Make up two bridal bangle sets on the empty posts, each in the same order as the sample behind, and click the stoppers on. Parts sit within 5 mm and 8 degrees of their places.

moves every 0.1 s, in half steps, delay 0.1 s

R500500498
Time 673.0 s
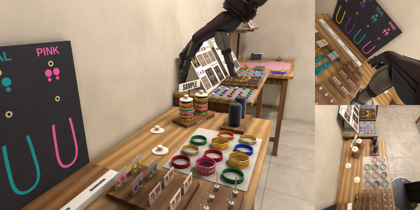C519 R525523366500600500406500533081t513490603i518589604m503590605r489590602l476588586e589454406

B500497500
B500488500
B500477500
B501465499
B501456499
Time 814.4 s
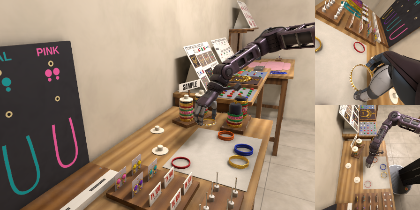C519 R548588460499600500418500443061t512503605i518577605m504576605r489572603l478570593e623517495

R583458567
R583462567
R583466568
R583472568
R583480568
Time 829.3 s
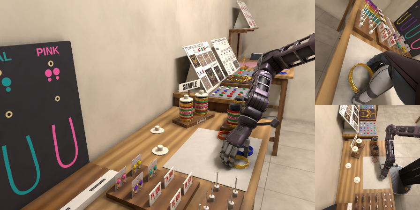C519 R565610420500600500418500442074t513496605i518582605m503582605r489583603l477583589e617541486

hold
Rt500505500i500494500m500495500r500496500l500496502
hold
Ri500494500m500495500l500496502
Rt500504500i500496500m500495500r500496500l500496501
Rt500502500i500498500m500499500r500492500l500494501
Rt500507501i500496501m500499500
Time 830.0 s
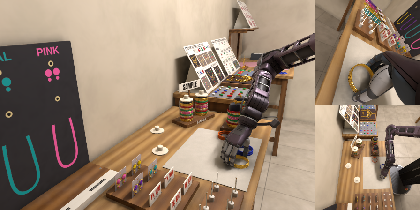C519 R565610420500600500418500442064t513500604i518577605m503576605r489578603l477578591e617541486

Rt500512501i500493501m500499500
Rt500513501
R502488498i499491500m500498500
R502468502t501511500
R505444516m500497500
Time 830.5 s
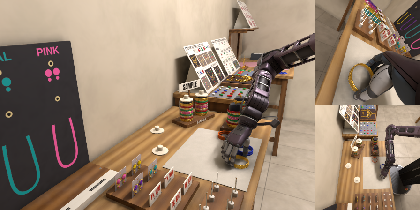C519 R565609420500600500418500442061t512503605i518577605m503576605r490571603l477573591e617540486

R510428539
R518424561
R521428576
R524436584
R525442590
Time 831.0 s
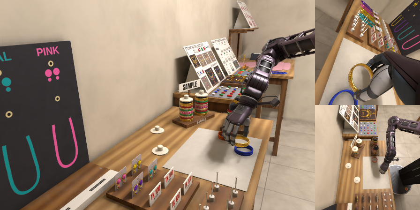C519 R568593431499600500418500442061t513503605i517576605m503575605r490571603l476573591e625527494

R527448592
R527452596
R527456598
R526460600
R526468602
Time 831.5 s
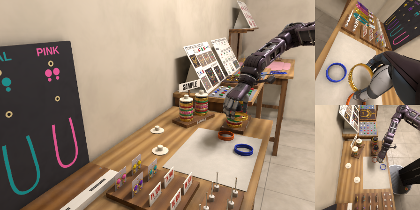C519 R575581455499600500418499442061t513503605i517576605m503575605r490571603l476573591e647513500

R528474602
R528480602
R528488602
R524496588
R519504571
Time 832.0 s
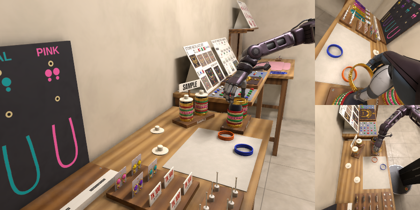C519 R581575480499600500418500443061t513503605i517576605m503575605r490571603l476573591e662511498

R510508545
R504506520
hold
hold
R500514496
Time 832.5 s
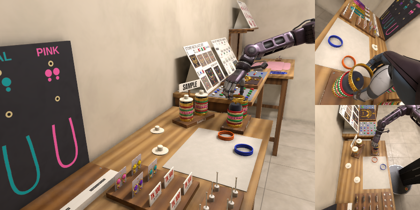C519 R584576491500600500418500442061t513503605i517576605m503575605r490571603l476573591e664511498

R500530498
R500542498
R498544498
R498538498
R500530496
